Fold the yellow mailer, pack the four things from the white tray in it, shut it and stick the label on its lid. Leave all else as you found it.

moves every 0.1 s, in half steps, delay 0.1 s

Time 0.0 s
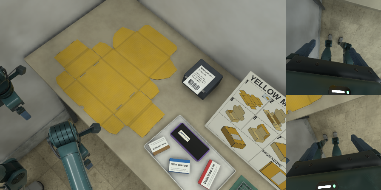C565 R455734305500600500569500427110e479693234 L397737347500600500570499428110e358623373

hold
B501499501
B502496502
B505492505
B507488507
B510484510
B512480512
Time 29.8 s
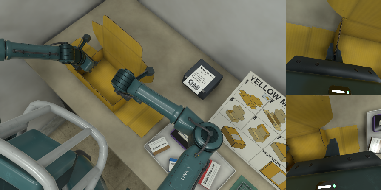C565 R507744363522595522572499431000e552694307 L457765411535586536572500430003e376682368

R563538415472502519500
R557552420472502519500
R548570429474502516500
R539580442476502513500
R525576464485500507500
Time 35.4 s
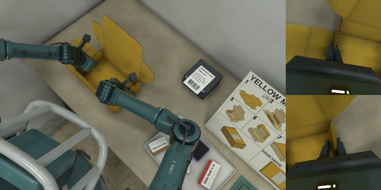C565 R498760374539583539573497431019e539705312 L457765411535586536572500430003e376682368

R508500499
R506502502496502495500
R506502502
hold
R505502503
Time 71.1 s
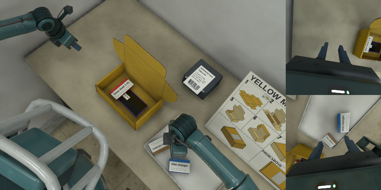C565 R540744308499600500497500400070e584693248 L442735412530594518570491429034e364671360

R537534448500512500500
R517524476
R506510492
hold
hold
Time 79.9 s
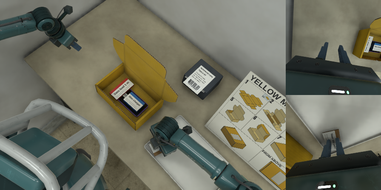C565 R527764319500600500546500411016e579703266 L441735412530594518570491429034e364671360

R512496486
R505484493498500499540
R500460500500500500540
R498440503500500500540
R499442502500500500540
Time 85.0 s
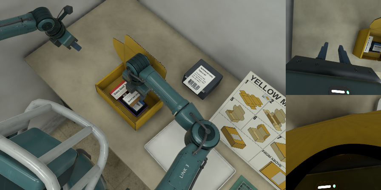C565 R503751367500600500570500429048e549698308 L442735412530594518570491429034e364671360

R500540500
R500530500
R500518500
R500512500500500500514
R500506500500500500510
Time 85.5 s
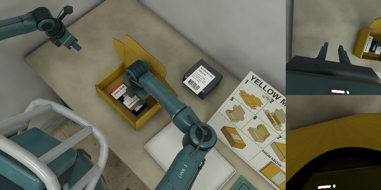C565 R504759367500600500571500429048e549701308 L442735412530594518570491429034e364671360

hold
hold
R500500500
R500486500
R500466500
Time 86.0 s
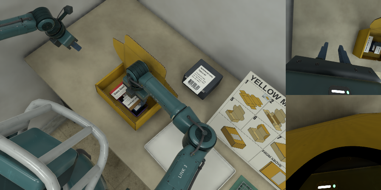C565 R504759367500600500571500429058e549701308 L442735412530594518570491429034e364671360

R500440500
R501426498
R502426501
R502434501
R500448500
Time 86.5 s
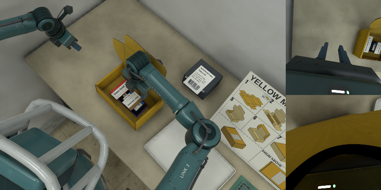C565 R504742367500600500571500429058e550692309 L442735412530594518570491429034e364671360

R498462499
R500482500
hold
R500500500
hold
R500498500 L500498500
R500490500e500488500 L500490500e500490500
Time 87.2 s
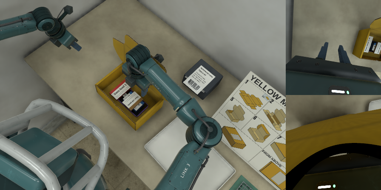C565 R504737367500600500571500429058e550690309 L442735412530594518570491429034e364671360

R500474500e500472500 L500474500e500474500
R500458500e500458500 L500458500e500460500
R500452500e500454500 L500452500e500454500
R500456500e500456500 L500456500e500454500
R500470500e501466498 L500470500e502464501
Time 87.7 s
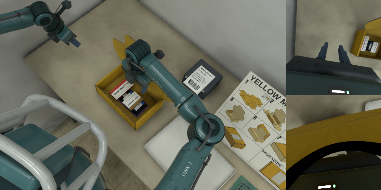C565 R504729367500600500571500429058e550682309 L442727412530594518570491429034e364664360

L500486500
L500498500
hold
hold
hold
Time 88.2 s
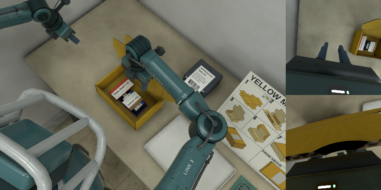C565 R504725367500600500571500429058e550678309 L442723412530594518570491429034e364659360

B499500498
B495501489
B488504472
B480506454
B474508441
B472509436
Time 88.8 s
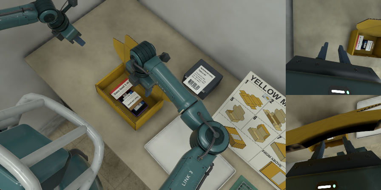C565 R509725358500600500564500423058e550678291 L452723408532594515563491423034e371659364

B473509437
B476507445
B482505458
B490503476
hold
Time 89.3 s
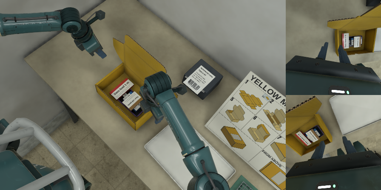C565 R518725335500600500547500412058e546678265 L471723396534594509547491412034e383659368

hold
hold
hold
hold
hold
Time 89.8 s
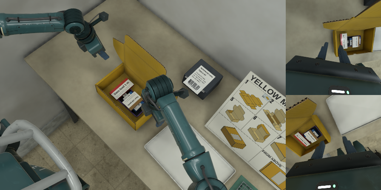C565 R518725335500600500547500412058e546678266 L472723396534594509547491412034e382659369

hold
R504484501501508508482 L499492504502512501506
R510466503503518517500 L500484510502526501500
R515452506506534533500 L501476516502542504500
R516446512506548546500 L502470518504554505500
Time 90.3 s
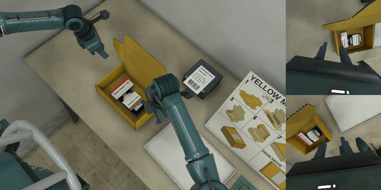C565 R520719336488599503535507407040e548677263 L472720398534594504532493405040e383660369

R519442518508554555500 L501466520504560505500
R520442527507556556500 L501466523505562503500
R524446532507556556500 L504468525505562503500e540492506
R526448536508556555500 L508470527504560505500e548490505
R531450539509556556500 L512472528504560505500e560492506
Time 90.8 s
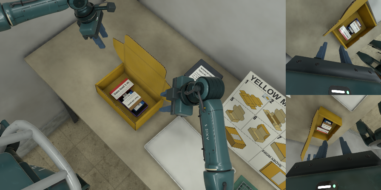C565 R526705343448582526479517404040e552682257 L472711404529595490478497402040e392658370

R532452545509556556500 L518478527505562503500e568496504
R532458552508556555500 L522484528505562503500
R531466556507554552500 L524488529505558503500
R526480553507542542500 L523494526502544504500
R519494543505526528500 L521496519503528502500
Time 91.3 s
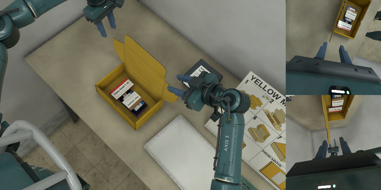C565 R534695355437551558433502426040e553689253 L478707411519596481434499425040e412659371

R508500527504512512500 L512500511502514501500
hold
hold
R500502500500500500500
R500502500
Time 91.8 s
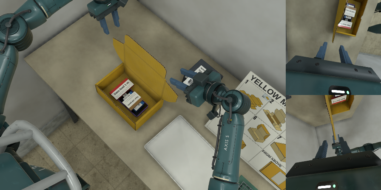C565 R535695359437547563429499430040e552690254 L479707412518596480429499430040e417660370

hold
R491506506
R482514514
R470522525
R464528533
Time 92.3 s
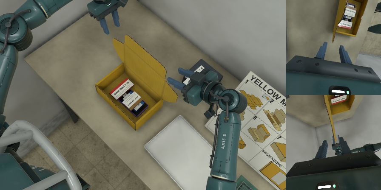C565 R531698362437547562429499429040e550692256 L479707412518596481429499429040e417660370

R461530538
R463528538500500500482
R468522531
R477518523500500500466
R489510512
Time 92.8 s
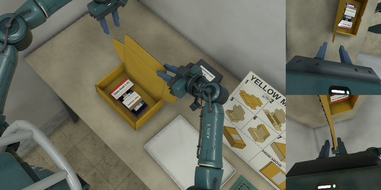C565 R523705370437547562429499429016e545694263 L479707413518596481429499429040e417660370

hold
hold
R498500499501500498500
R491500491511500488500
R483502483523500475500
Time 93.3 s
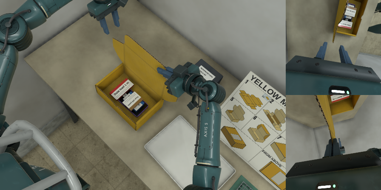C565 R522705371438547563429500429002e544694264 L479707412518596481429499429040e417660370

R476506475539500459500
R470508469551500448500
R472512470556500442500
R477516477559500441500
R483518483560500440500
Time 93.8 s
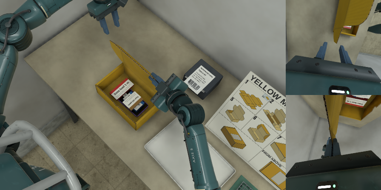C565 R515706364456539581440555441002e551701249 L479707412518596481429499429040e417660370

R483520486560500440500
R485522487559500441500
R485524490558498443500
R489524492559500441500
R492524494559500441500
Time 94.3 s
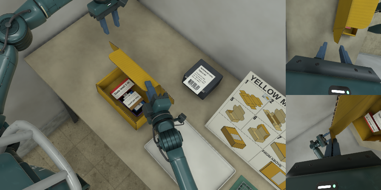C565 R511712360471508595488599489002e548717236 L479707412518596481429499429040e417660370

R495524497559500441500
R497524498558500443500e484520498
R498518499548500453500e494502508
R502510501530500472532e502494511
R506492502488500514500e508492499 L500500500
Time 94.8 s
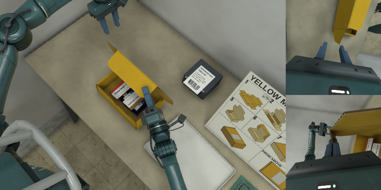C565 R510717359468480592531590531004e545722235 L479707412518596481429499429040e417660370

R512478501447500553500e510492490
R518468503426500573500e511486498
R520468507421498577500e514472518
R525466513421498577500e522450538
R526466509427500571506e524440542
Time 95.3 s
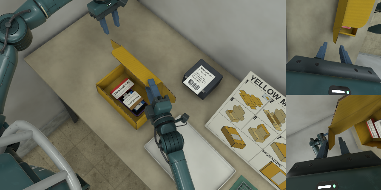C565 R515710361468518593473593473034e548716238 L479707412518596481429499429040e417659370

R529468476453500545500
R532474442477502518500
R539482432472508505500
R542488444452514502500
R549492473436520501500
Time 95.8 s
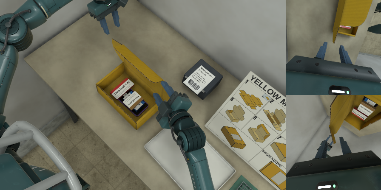C565 R523704351467539586453572449040e554707234 L479707412518597481429499429040e417660370

R552496495430522502500
R554496511427522502500
R552498517427522502500
R541508522430522502500
R531518522436520501500
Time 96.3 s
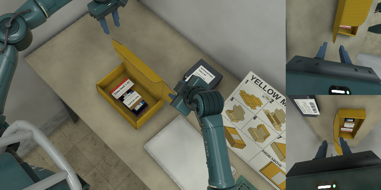C565 R536703351478583552439529427040e555686250 L479707412518597481429499429040e417660370

R517524517444518502500
R506526512456514500500
R500520507471510499500
R499510504487504498500
hold
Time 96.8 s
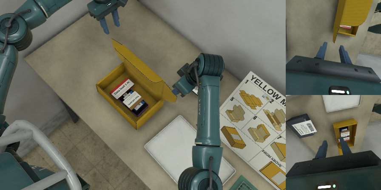C565 R538708354481597517429499430040e540672272 L479707413518596481429499429040e417660370

R501502498500500500500
hold
R497516500504500498500 L502516494504500498500
R489540502506500495500 L506542485506500495500
R487560505507500493500 L510560483507500493500
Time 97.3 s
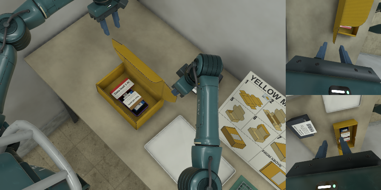C565 R538712354483597519429501430040e541675271 L480711411519597483429502429040e413661371

R487564511506498495482 L513566485506500495482e480518508
R492556511 L514560490e495518504
R493544510500500500465 L510548493500500500461e502518501
R495528507 L506528495e504510501
hold
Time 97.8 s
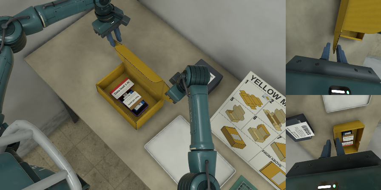C565 R536724356485596521429504429012e541681270 L483724409521597485429505429017e411665372

hold
hold
hold
hold
R498500499502508501500 L498500499501490498500
R495500494502522501500 L495500494500476497500
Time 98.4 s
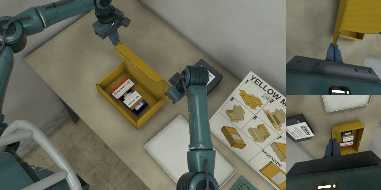C565 R535725357485596521429504430002e541682270 L483725408521597485430504429002e410665372

R487500491503542500500 L489500487500458497500
R480500486504560501500 L488500482501442496500
R475502487504568501500 L487500476499432494500e441482497
R472502488504572501500 L490502473499428494500e446478493
R471504492506572502500 L491502471500428493500e457480494
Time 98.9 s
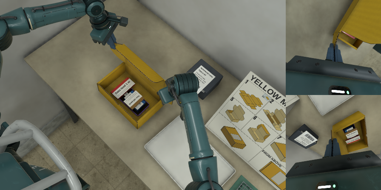C565 R531725354497595530405507468002e546684264 L480725404529596497469506405002e397662371

R470504494506572502500 L494502471500428493500e463484493
R471504496507572500500 L496502470500428490500e473482493
R471504499509572501500 L501504471500428490500
R472506502510572503500 L504504471501430488500
R472508505512572501500 L505506472500430486500
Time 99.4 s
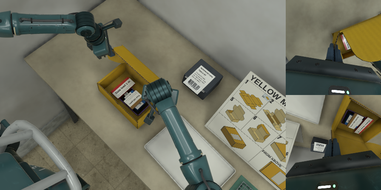C565 R524726353517593534405506532002e543686267 L479726397532593516532505406002e390657370

R473506508513570502500 L507506473502430484500e502502501
R474506509516570502500e461518534 L510504475500430483500e512508504
R477510501518552496500 L503508478507446480500
R477516491522528486500 L492516480518472478500
R477520484522510479500 L484522481526490477500
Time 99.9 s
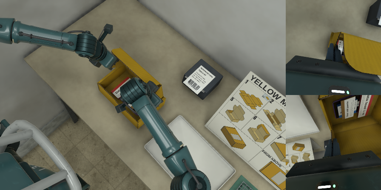C565 R518727354535588533433498574002e538689272 L481727391533589532574497433003e390659370

R478522482522502476500e503508495 L483524483528496478500
R483526483523500475500e503494500 L484526484528498478500
R484526484523498475500e499486504 L486526485528500478500
R486524485518498478500e494488508 L488522489524500483500
R488520489513498482500e493490510 L491518491519500487500e487538498
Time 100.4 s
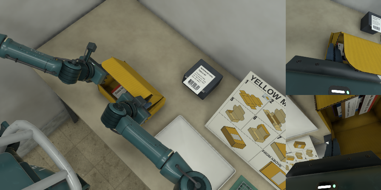C565 R514734350554566552433496574002e539690271 L476734386552567553574496432003e378670369

R492514494508498489500e494494508 L495512497513498492500e492530501
hold
hold
L502500501499496502514
hold
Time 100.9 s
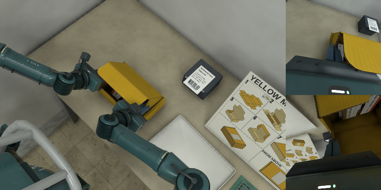C565 R513736349558560556432497573002e538689272 L475736385556560557573497431003e376673368

R496502499
hold
L501502498
L499498494
L494490488
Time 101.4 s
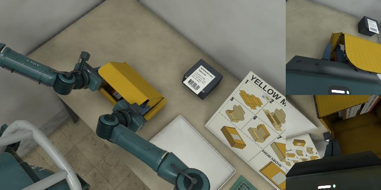C565 R513736349558560556433496574002e538689272 L475736385556560557573495432017e376673368

L486478478503500502500
L477468474503500502540
L460466494500500503540
L443466528500498503540
L444462548489486505540
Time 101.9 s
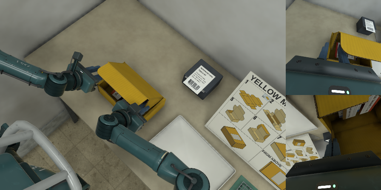C565 R513736349558560556432497574002e538689272 L469729382556560557573497432035e370672365

L463452545470466511540
L487444532455450515532
L503440520451446517500e570440530
L512440511451446517500e585434529
L522442503453446518500e593436524
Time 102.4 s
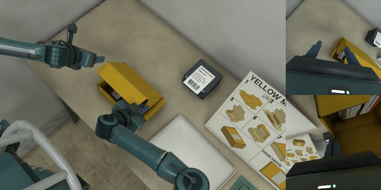C565 R512736349558560556432497573002e538689272 L463713391526584547594488469080e374662366

L535460488451446517500e605448521
L550480471452446515500e612460515
L556498459452446515500
L556510452454446516500
L557516450452446515500
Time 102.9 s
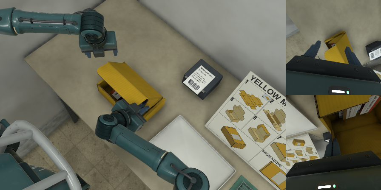C565 R512736349558560556432497573002e538689272 L475708383498599512598500520080e402653370

L559518451452448515500
L560516450452448515500
L562514451452448515500
L562512451452446515500e578532487
L564510452454446514500e569534485
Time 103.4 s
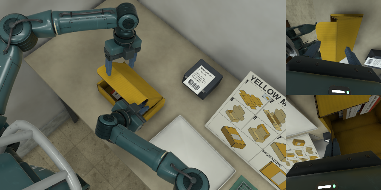C565 R512736349558560556432497573002e538689272 L491712370489593465577531556080e425660368

L543520460466460510500
R502502501500500500514 L512536472484482506500
L492542484
L488534489
R497496498 L492522494501500498500
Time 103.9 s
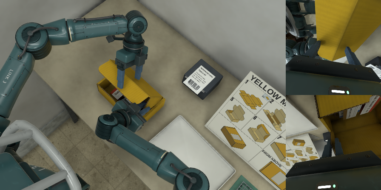C565 R512736349558560556432498573016e538689272 L496719363492585449564544563080e429666367

R491488489e499484504
R482476480502502501500e500468507
R476464471500502503484e499456509 L498506499500500500500
R501470457498500506500e522442486
R550484443499496512500e557440444
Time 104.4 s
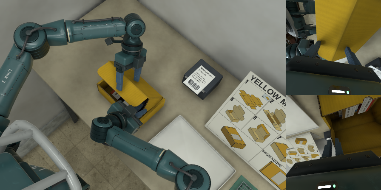C565 R509730343557561556432496573003e539680272 L495721362493586449564543563080e427667368

R587500456498492528500e587462398
R599514489495484548500e590490370
R596520527495480563500e570506378
R590526549497478567500
R571530565498478565500
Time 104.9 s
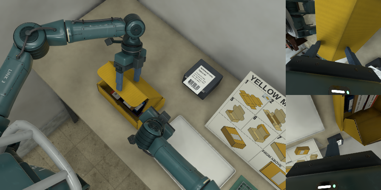C565 R530732341526577558430474566000e556675249 L495721362493586449564543563080e427667368

R550532577500480562500e494556505
R531534581499482556500e476570537
R516534570499484546500
R508528562501486537500
R501526557500488534500
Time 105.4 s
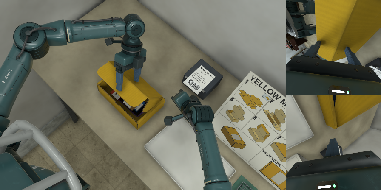C565 R541740359478579557441442556000e554688251 L495721362493586449564543563080e427667368

R493532551500490527500
R475542541501494516500
R463550535
R458552534
R461546527
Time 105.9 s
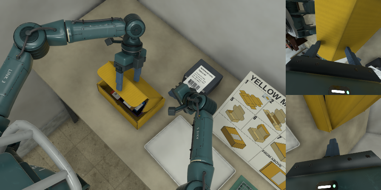C565 R536751370461574556448433553000e541697266 L495721362493586449564543563080e427667368

R465532512
R476518500
hold
R497502500
hold
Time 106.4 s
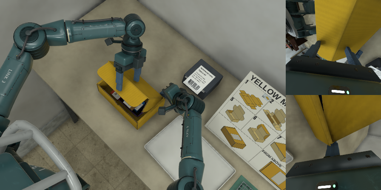C565 R530757372462574556447433553000e536701269 L495721362493586449564543563080e427667368

hold
R498500499 L496520499516500484504
R497500500 L494538498532500469500e423486519
L494542498535500464500
L500538503530500468500
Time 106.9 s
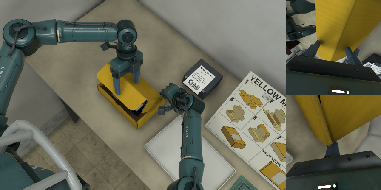C565 R530757372462574556447433553000e536701269 L494725362505592462569525568084e420666370

L505538506524500473500
L507538507522500476491
L509536509521502478500
L510534507518502481491
L508530506512500486500
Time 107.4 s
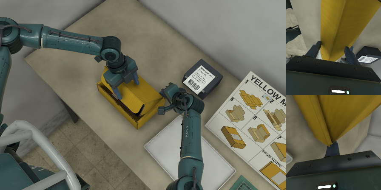C565 R529757372462574556447433553000e536701270 L496734364526595482571494570072e408667372

L505526503507500493497
L500524503
L498524499499500502500
L493524495495500504500
L492524494494500505500
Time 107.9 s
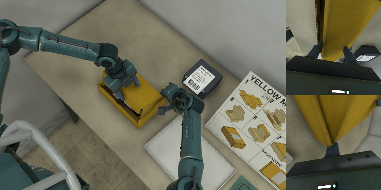C565 R529757372462574556447433553000e536701270 L496739364532594487570486570069e406669372

L495520497495500507500
L497516498495500507504
L498512499497500505500
Le506496499
L500508503498500503496
